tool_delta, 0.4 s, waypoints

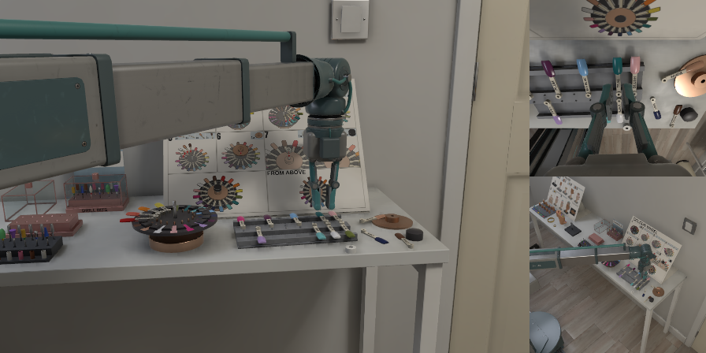R 107 272 862, 0 100 0, 99 0 13, 13. Base. Camera 323, 0 25 97, 100 1 0

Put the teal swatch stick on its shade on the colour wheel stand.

R500501525500500499500
